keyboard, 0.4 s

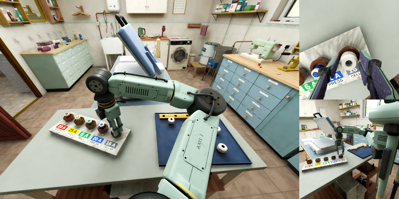R -165 415 330, 0 100 0, 73 0 -68, 43. Base. Camera 504, 0 60 80, 100 0 0

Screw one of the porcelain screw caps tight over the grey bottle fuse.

> q22 x13
